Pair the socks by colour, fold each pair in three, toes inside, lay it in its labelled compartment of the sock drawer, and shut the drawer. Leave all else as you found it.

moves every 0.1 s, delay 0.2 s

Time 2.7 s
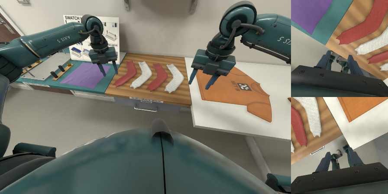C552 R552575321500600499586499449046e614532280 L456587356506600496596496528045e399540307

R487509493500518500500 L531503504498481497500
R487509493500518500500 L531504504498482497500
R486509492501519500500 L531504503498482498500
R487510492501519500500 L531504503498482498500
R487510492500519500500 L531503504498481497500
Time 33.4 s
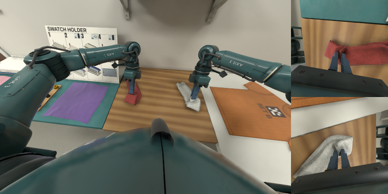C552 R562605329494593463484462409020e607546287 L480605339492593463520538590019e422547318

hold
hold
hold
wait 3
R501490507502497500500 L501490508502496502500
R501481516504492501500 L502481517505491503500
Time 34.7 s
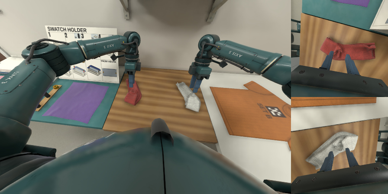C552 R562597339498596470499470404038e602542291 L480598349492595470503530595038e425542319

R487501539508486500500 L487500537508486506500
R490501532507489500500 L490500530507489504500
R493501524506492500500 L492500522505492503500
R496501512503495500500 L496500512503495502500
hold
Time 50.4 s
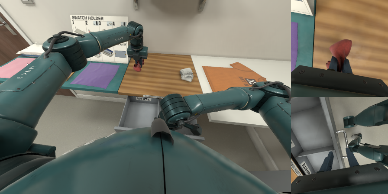C552 R519608284500600503490503401040e593559294 L491597387504599517598500480012e440539321

R546485523501487499540 L527499461498501500500
R546484523500486499540 L528500461498501501500
R545485524500486499533 L527500461498501501500e507494500
R544485527501486499500 L527500460498501500500
R542486531501485498500 L527499460498501500500
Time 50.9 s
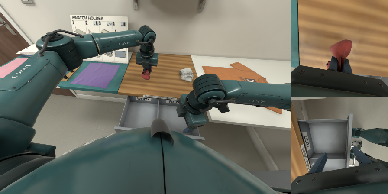C552 R543600297500600505515505401090e618547275 L505596365503599515598500478012e439537321

R538487535501484498500 L528500460
R531490538501483498500 L528499461498501500500
R525492539501482498500 L527500460498502500500
R520494540501482497500 L527500461
R515495541502482497500 L527500461499501500500
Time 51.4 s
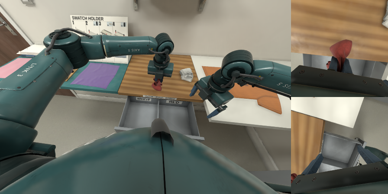C552 R563594315501600507543506410109e623543267 L520596344503599512597500477012e446536321

R510497543502481497500 L527500460498501500500
R506498545502481497500 L527501461498501500500
R503499548502481497500e481495526 L526508461498502501500
R501500549502481497500 L524517465
R500500549502481497500 L518529473499501500500
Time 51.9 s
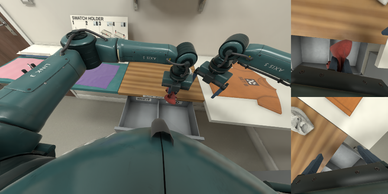C552 R569592338502599510571505430109e617542277 L534596323503599510597500475012e459537319

R500500550502482497500 L513538482
R499501550502482497500 L507546491
R499501550502481497500 L503547497
R499501549502481497500 L500546500
R499501548502482497500 L499543500
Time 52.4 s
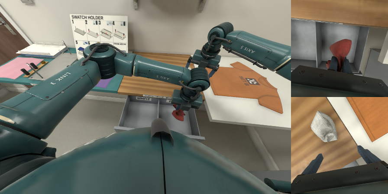C552 R570591364503599513590503457109e602540292 L541614312502600508596500474012e467546316

R499501540502485498500 L500536501
R499501528502489498500 L500528500
R500500514 L500523499
R499500505 L500520500
L500512500
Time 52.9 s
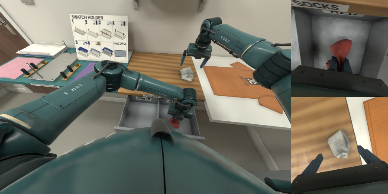C552 R570592384503599516599500483109e583539302 L541633312502600508596500473012e469556314

L500504500500500500540
L500501500500500500540
L500500500500500500540
L500500500500500500540
L500500501500500500540
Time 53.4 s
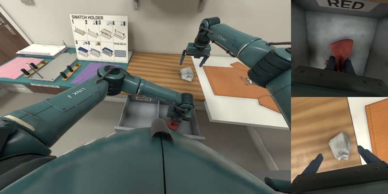C552 R570591385503598517599500483109e583539302 L541638312502600508596500473031e469558313

L500500501500500500540
L500500500500500500540
L500500500500500500540
L500500500500500500533
hold
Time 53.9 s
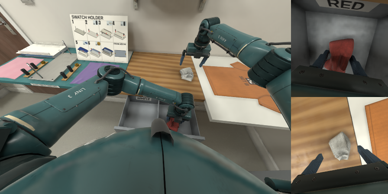C552 R570592385503598517599500483109e583539302 L541638312502600508596500473072e469558313

hold
hold
hold
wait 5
R501514502 L500485500
R502527503501500500500 L500470499
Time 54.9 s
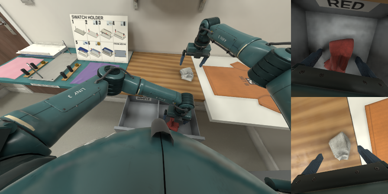C552 R570592385503598517599500483109e583539302 L541638312502600508596500473105e469558313

R502531503 L499457499
R502525502501500500500 L499451499
R500521501 L499447500
R500518501 L496447501
R500517501 L486451503
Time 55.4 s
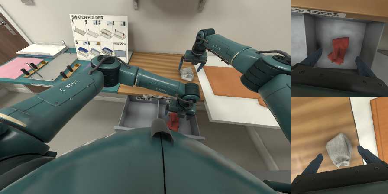C552 R571604386503598518599500483109e582545302 L541618312503600509596500473105e467546317

R501515501 L474458507500499500500
R500510500 L462470511500498500500
R500504500500500500460 L455481513
R499500500501500500460 L450490514499498501500
R499500500501500500460 L449494515499497501500
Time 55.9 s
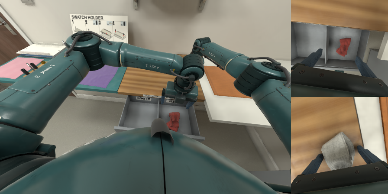C552 R571611386503598518599500483108e580548302 L528597315503600509597500475105e450535320

R500500500500500500460 L449496515
R499500500500499500460 L449496515500498500500
R499500500500500500460 L448496515500498500500e448493489
R501500500500500500490 L448496515500498501500e450495486
R500500500500500500490 L449496515500498501500e454496483
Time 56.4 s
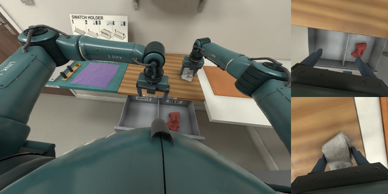C552 R571611386503598519599500484063e581548302 L501594323503600508598499479105e422533318

R500501500500500500490 L449496515500498501500
R500500500500500500490 L449495515500497501500
R500500500500500500490 L448495515
R500500500500500500490 L449496515500498500500
R500500500500500500490 L449496515500498500500
